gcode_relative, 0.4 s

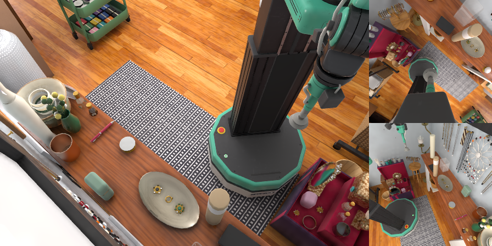R 361 -162 343, 0 0 -100, 0 -100 0, 40. Camera 662 -446 918, -49 2 -87, 9 100 -3

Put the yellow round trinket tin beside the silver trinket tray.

G91 G1 X-16.4 Y-51.1 Z-16.8 A-1.5 B-1.4 C-7.2 S40.0
